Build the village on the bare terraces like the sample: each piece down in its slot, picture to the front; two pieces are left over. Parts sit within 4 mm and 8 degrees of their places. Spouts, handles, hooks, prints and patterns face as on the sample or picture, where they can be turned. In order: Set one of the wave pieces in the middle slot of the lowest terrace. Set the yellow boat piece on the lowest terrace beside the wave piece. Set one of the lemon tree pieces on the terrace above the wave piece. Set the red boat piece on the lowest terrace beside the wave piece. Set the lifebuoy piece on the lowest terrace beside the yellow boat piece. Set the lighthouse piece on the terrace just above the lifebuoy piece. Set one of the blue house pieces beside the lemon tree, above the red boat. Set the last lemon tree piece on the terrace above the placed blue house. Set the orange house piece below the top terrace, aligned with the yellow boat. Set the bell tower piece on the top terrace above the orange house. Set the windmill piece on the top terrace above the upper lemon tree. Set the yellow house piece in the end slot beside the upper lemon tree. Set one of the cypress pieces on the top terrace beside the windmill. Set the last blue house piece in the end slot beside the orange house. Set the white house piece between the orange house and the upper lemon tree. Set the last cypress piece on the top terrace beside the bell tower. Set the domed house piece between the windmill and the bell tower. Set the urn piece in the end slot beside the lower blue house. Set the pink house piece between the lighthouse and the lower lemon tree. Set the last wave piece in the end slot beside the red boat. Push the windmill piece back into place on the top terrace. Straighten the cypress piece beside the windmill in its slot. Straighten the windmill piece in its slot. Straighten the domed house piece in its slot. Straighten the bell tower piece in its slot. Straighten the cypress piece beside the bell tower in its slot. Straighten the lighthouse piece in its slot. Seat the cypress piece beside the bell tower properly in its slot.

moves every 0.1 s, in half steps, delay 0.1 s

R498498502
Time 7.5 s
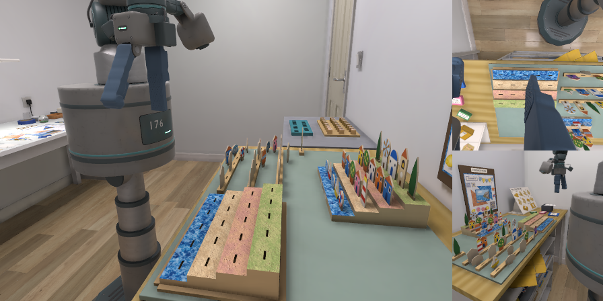C517 R468520380500600501546500589090e441382434

B496496500
B487488500
R497496503 B475477500
B466469500
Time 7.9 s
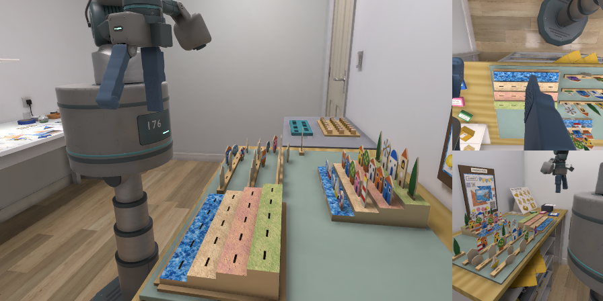C517 R465520379499600501546500589090e439382433

B465468500
B471474500
B483485500
hold
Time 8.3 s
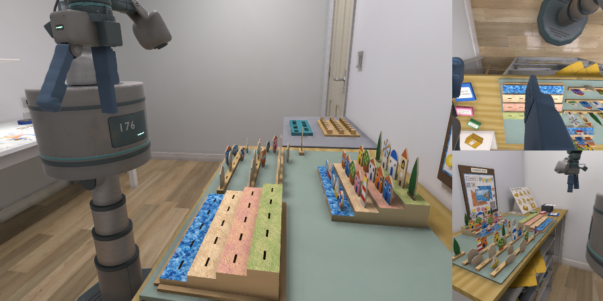C517 R446519374500600501546499589090e421382429

hold
hold
hold
hold
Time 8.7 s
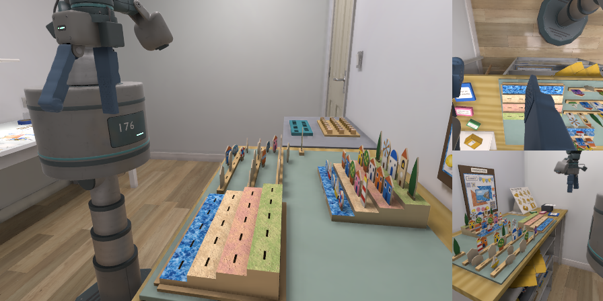C517 R447520375499600501546500589090e420382429

hold
hold
hold
R498496502
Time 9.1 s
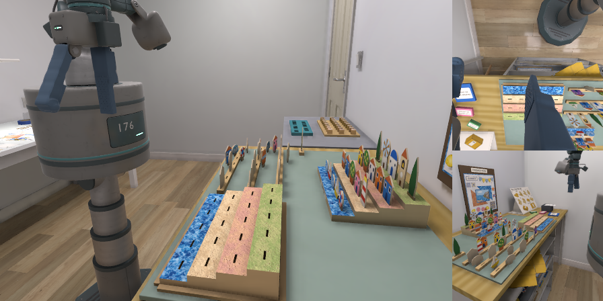C517 R447520374500600501546499589090e420382429

hold
Re497508505
Re496512509
Re495516513
Re493516516
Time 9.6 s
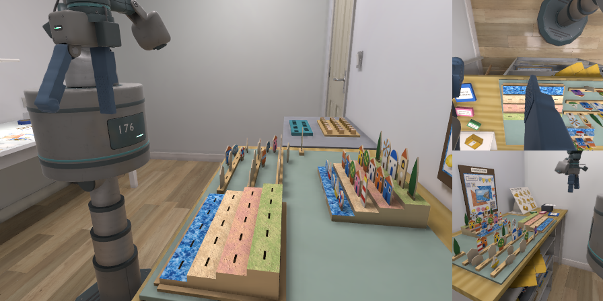C517 R446520374499600501546499589090e419383430

Re493520516
Re492524518
Re490526521
Re489528523
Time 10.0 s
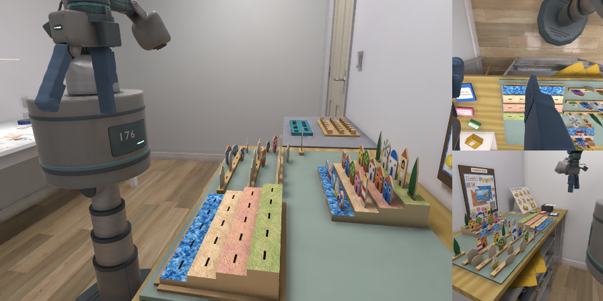C517 R447519374500600501546499589090e417387433

R498494502e489530523
Re489532523
Re490534522
Re490534521
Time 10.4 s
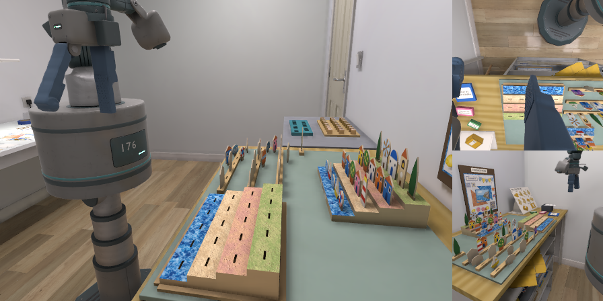C517 R446519374500600501546499589090e415393438

Re492534520
Re492534518
Re492536518
R499498504e492536518
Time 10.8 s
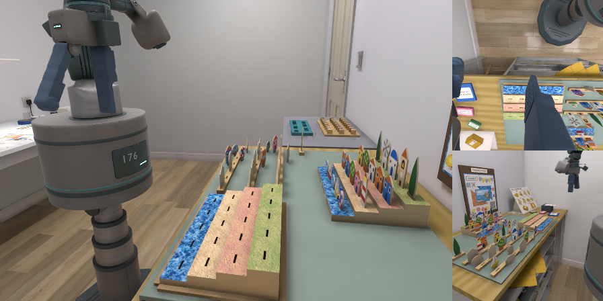C517 R446519374500600501546499589090e412399443

Re492536518
R500498502e493536516
Re495536513
Re496530511
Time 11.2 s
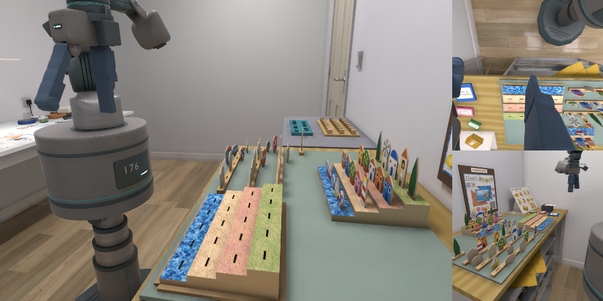C517 R446519374500600501546499589090e410407447

Re496524509
R499498504e497518505
Re498514502
R498500502
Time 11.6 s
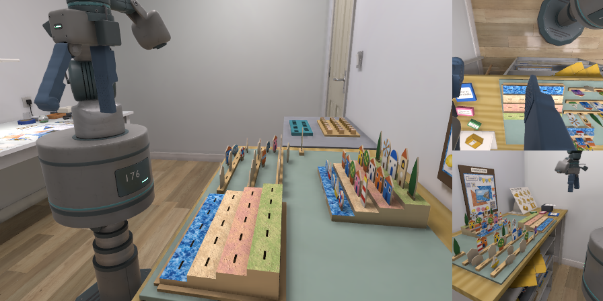C517 R447519374500600501546499589090e409412450

hold
hold
hold
R510502520500508500460
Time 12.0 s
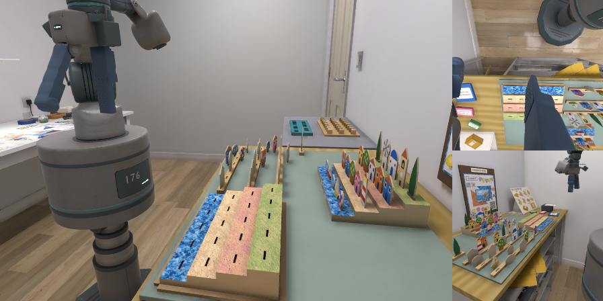C517 R446519374500600501546499589090e409412450

R525506540500516500460
R540508565500526500460
R550512579500534500460
R553514587500538498460
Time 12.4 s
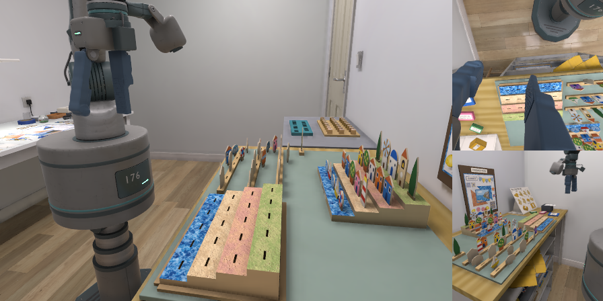C517 R452521383499600501558500582056e410412453

R556516588500538498464
R556514588500538498500
R556514590500538498500
R556514588502538498500
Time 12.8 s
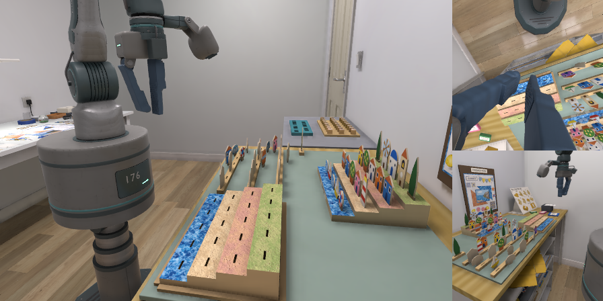C517 R463525401499600500578501563014e410410460

R556516588502538498500
R555516586502540498500
R556516588502540498500
R556514588502538498500
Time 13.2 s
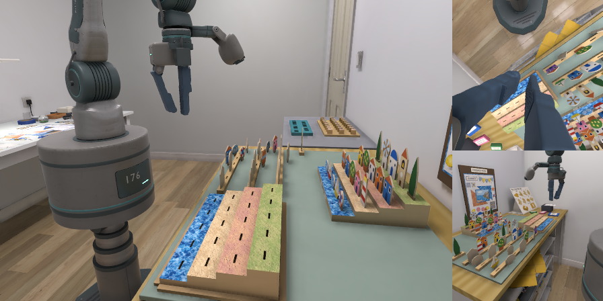C517 R475528418499600500592501539014e412410464

R555514584502536498500
R543512569502530500500
R528508547502520500500
R513502522
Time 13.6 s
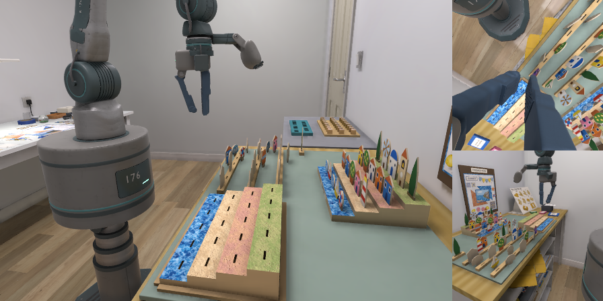C517 R485531433499600500599501517014e416410467

R502498508502502498500
R498498500
hold
hold
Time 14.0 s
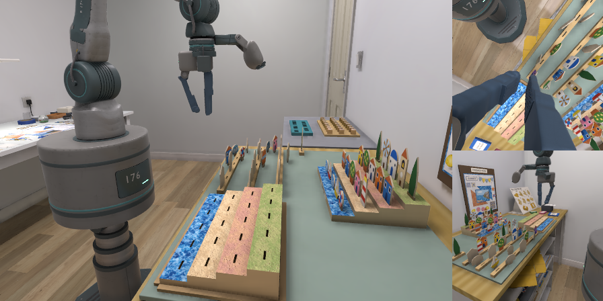C517 R486531435500600500599500514014e417411467

hold
hold
R496496501
hold
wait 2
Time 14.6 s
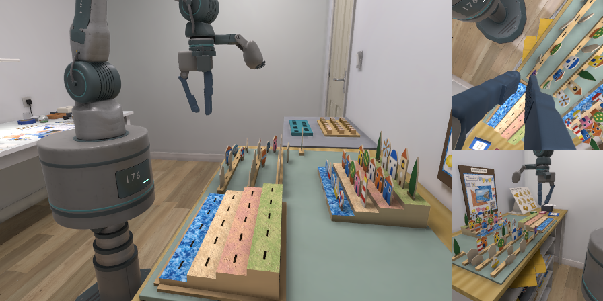C517 R485531435500600500599500515014e416411467

R506506519500488500500
R515514542498472500500
R525524568498444500500
R530530584500420500500
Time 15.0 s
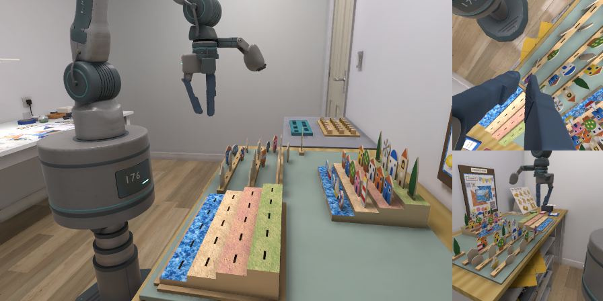C517 R488533440499600499596501527014e418411468

R533532589500406500500
R532530585500400500500
R530528582502396500500
R527528578502396502500
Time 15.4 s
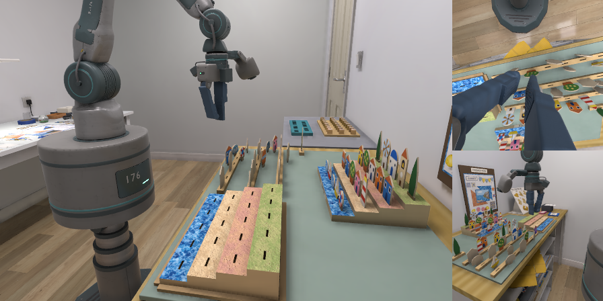C517 R494540457499600498559502581014e424412471

R526528576502396502500
R528528574502396500500
R528528576502398500500
R529528578502398500500
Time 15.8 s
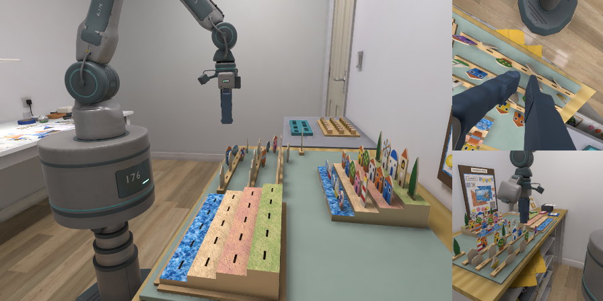C517 R500546473499600499489501599014e432415475

R530532582502398502500
R532538583502400500500
R529544578502414500500
R522544567502434500500
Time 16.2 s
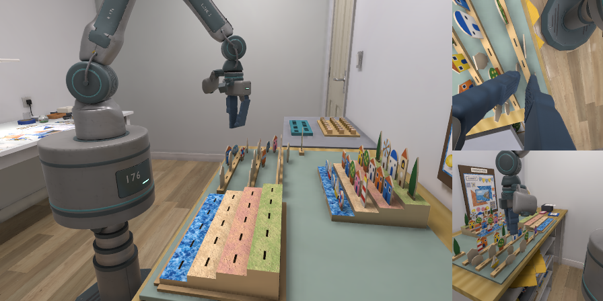C517 R507554490499600499426500568014e442419481

R513540542502462500500
R504532520
R498518502
hold
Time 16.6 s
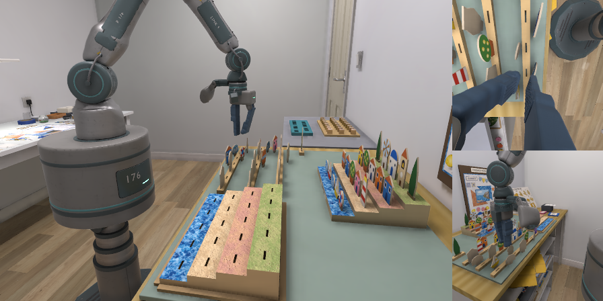C517 R510562497499600499413499548014e450424487

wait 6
R498496498
hold
hold
hold
R489504504504498499500
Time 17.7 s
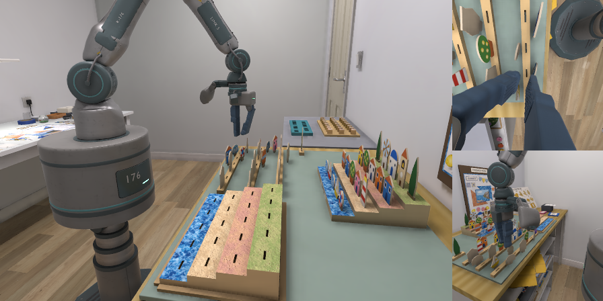C517 R510562497499600500413499549014e450424486

R479512508505494497500
R473522510505496497500
R477528509
R485526505
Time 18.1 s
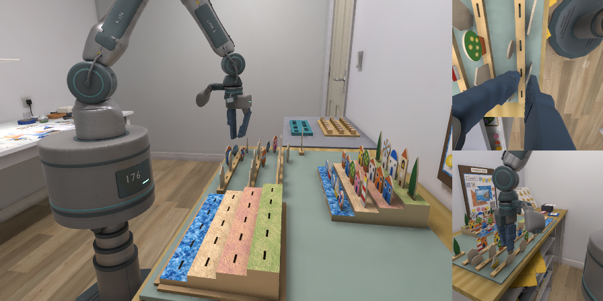C517 R507565498501600502412499547014e450424487

R492520502
R498522498
R498532500
R500538500
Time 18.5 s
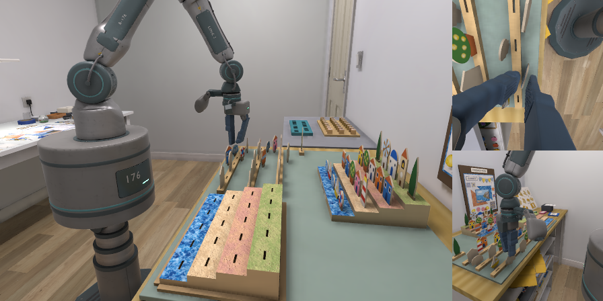C517 R505571499500600503412499547014e453426488

R502534500
R503522497
R502512498
R500504498
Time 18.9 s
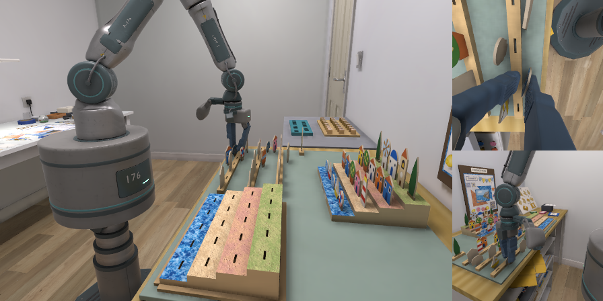C517 R506578499500600503412499547014e459430488

hold
hold
R498496498500500500486
hold
hold
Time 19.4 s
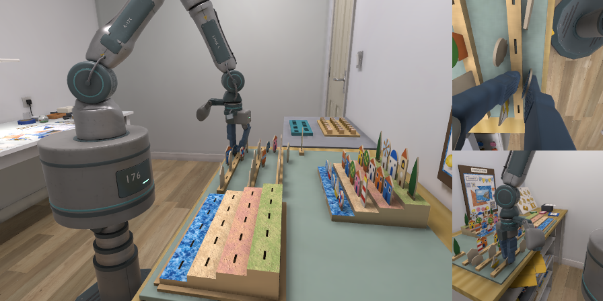C517 R506578499500600503412499547014e459431488

hold
hold
hold
hold
R498488498
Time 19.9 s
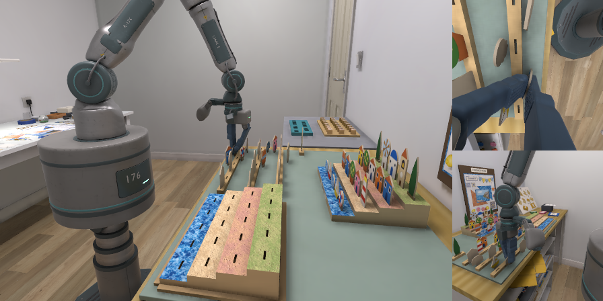C517 R506578499500600503412499547002e459431488

R498478498
R496466499
R496464499
R498474498
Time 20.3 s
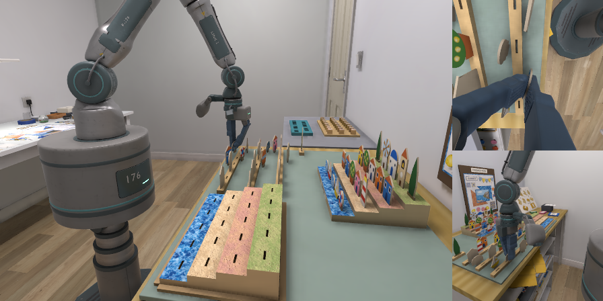C517 R506574499501600503412499547002e457429488

hold
hold
R498498500
R498494500
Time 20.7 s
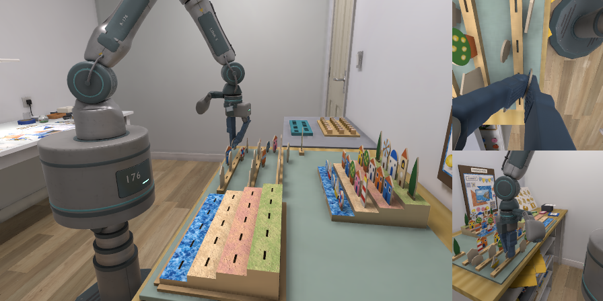C517 R506572499500600503412499547002e455427487

R497476497500506500500
R496456489500514500500
R491438467500526500500
R488432441500540500500
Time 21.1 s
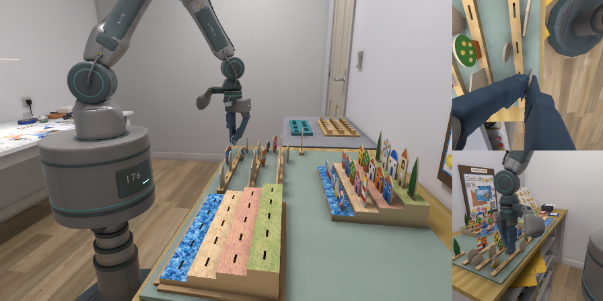C517 R506568498500600503414499551002e452425487

R484444414500552502500
R482464395501558504500
R480482388499564504500
R480492386498568502500
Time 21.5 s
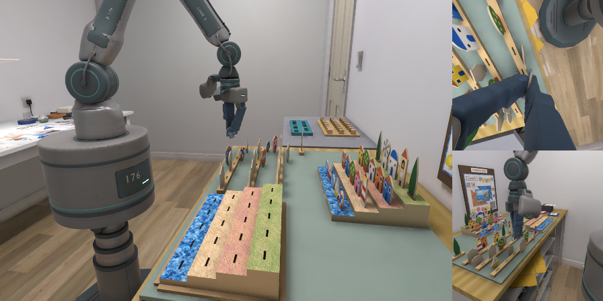C517 R503557480500600504440497580002e443419478

R478496386497572503500
R477498384497574503500
R477498384497576503500
R478498386498578500500
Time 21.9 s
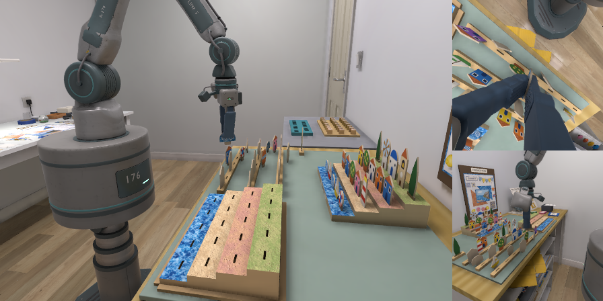C517 R499556457500600503487497599002e440418468

R480498386498580500500
R480498386498582502500
R479498384497582503500
R479496384497580503500
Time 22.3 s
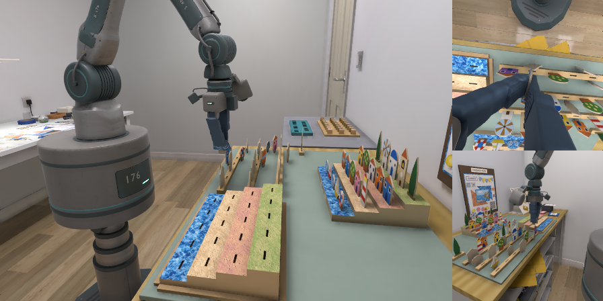C517 R495556434500600503543497590002e439419458

R478498386497578503500
R480498386496576501500
R480498386496576501500
R480498386498574500500
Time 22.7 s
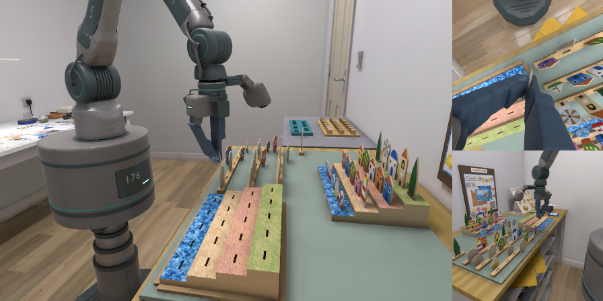C517 R491555410500600502584499554002e438422448

R480502386498568500500
R480508388497564503500
R481524394497560503500
R484540403496554501500
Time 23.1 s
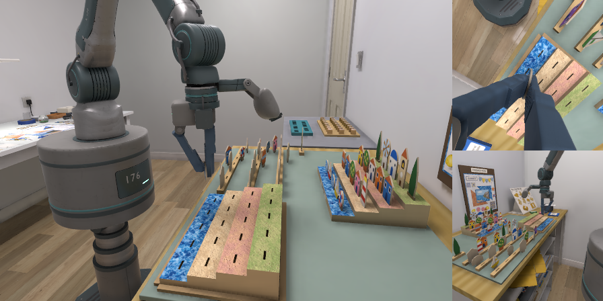C517 R488556387499600502600501508002e438426436

R487558429496542499500
R493564459496530499500
R497556484498516500500
R501540496498506500500
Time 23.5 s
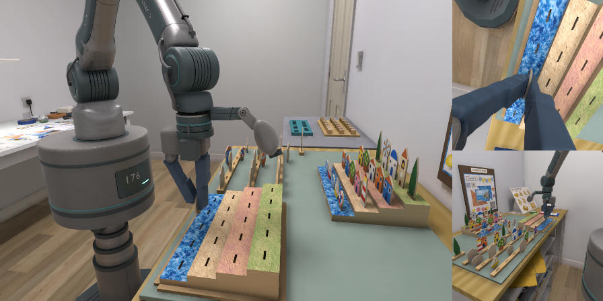C517 R485568374500600501598501481002e441435425

R500520502
hold
hold
R500496502
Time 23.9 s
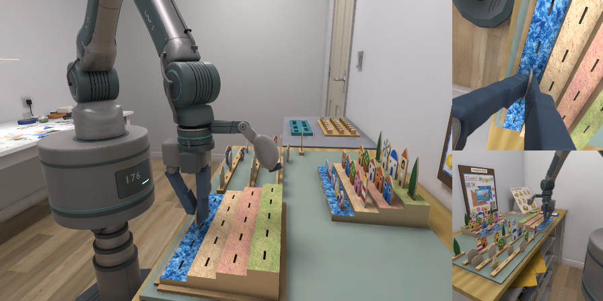C517 R485572374499600500598501480002e443438422

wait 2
R501496504
hold
R501498504
hold
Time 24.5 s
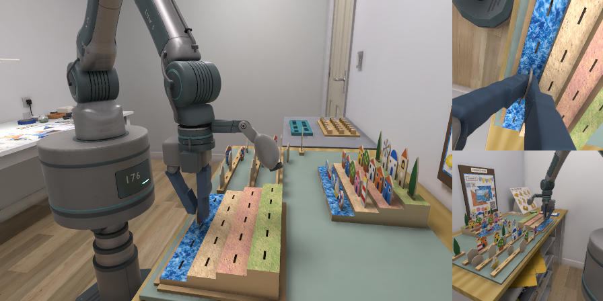C517 R486572374500600500598501480002e443438423

hold
hold
R500498502
R500502502
R500508502
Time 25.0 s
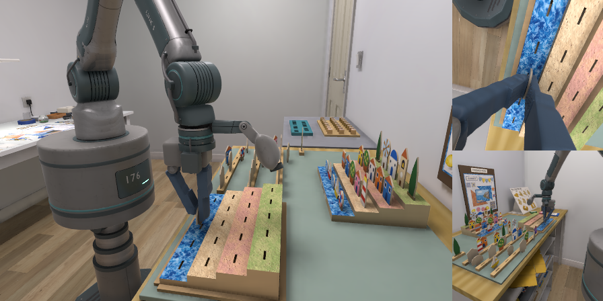C517 R486573374500600500598501480002e444438422

R498514502
R498516502
R499516504
hold
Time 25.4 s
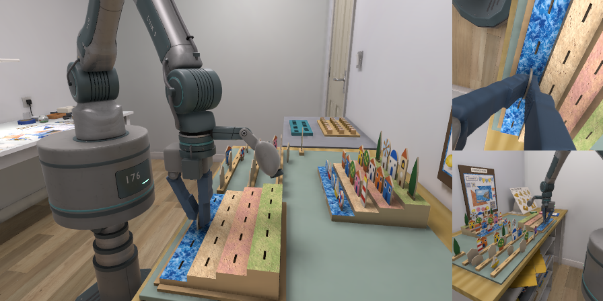C517 R486576374499600501598501480002e445440421

hold
hold
R498496502500500500510
R498498502500500500508
hold
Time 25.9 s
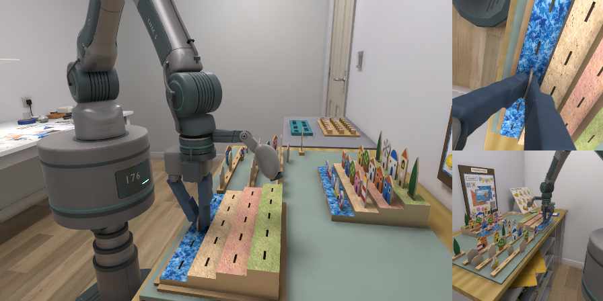C517 R486577374499600500598501480006e445440421

hold
R500494502
R504484501
R508468500
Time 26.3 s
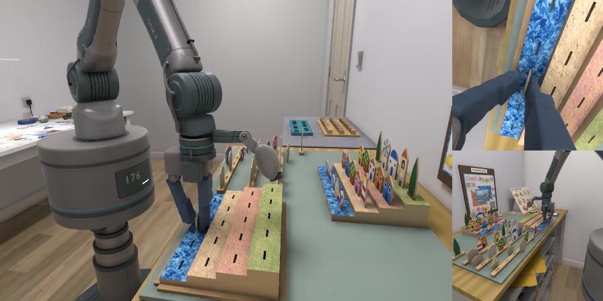C517 R486577374499600500598501480014e445440421

R506442501
R502424508
R508426539
R516444576
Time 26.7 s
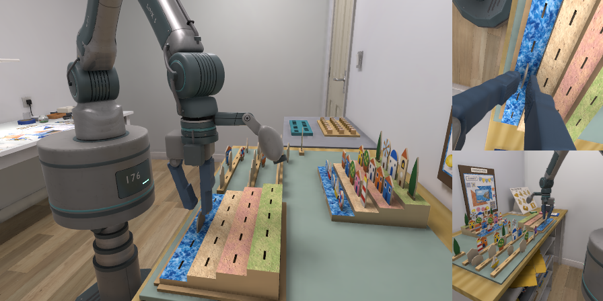C517 R487567374500600500598500480014e442435425

R526466603
R528482613500498500500
R528494615
R527496617
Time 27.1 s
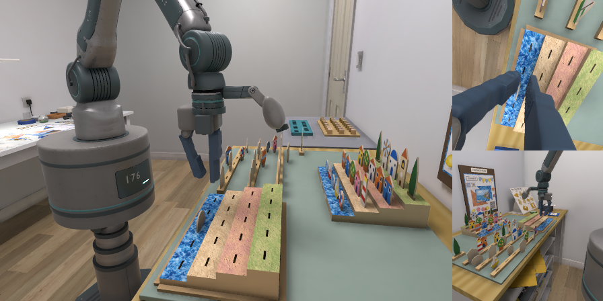C517 R492559392500600500598500480014e441428437

R527496617502498500500
R527496617
R528498615
R528496615502498500500
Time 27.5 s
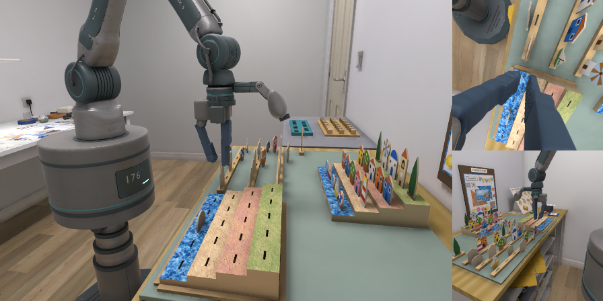C517 R497559416499600500598501481014e443424449

R527496617
R527498617
R527498617502498500500
R528496615
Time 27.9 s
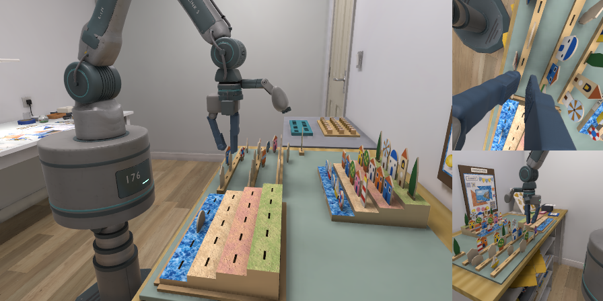C517 R503558439499600499598501482014e444422460

R528496615
R528498615502498500500
R528498615
R528496615502498500500
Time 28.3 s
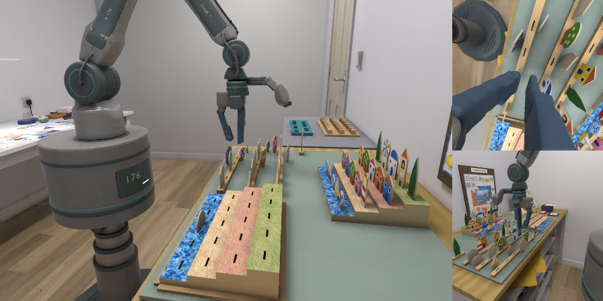C517 R508558462499600499599501483014e447422470

R527496615
R527498615
R527500615502498500500
R528504611
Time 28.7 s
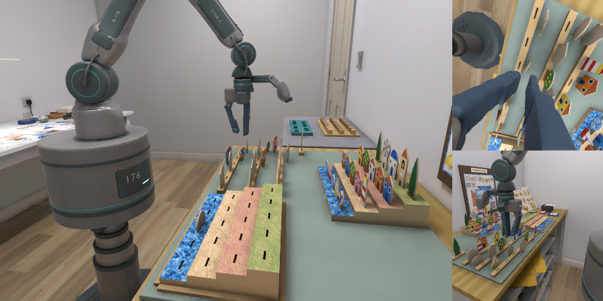C517 R514558485499600499599501484014e450424481

R523510599
R519518580
R510524549
R505526523
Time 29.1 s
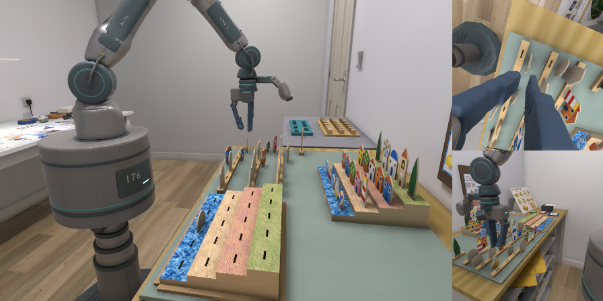C517 R519560506499600499599501485014e455428491

R501518506
hold
hold
hold
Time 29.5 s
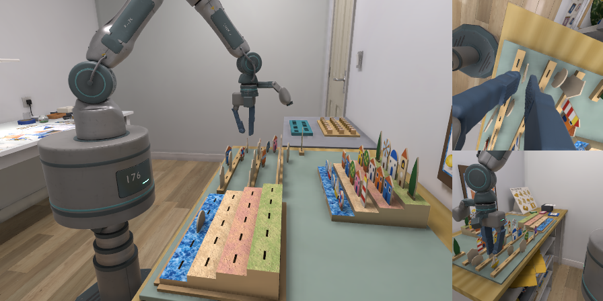C517 R520564509499600499599501485014e457430493

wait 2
R495498497
hold
R495496497
hold
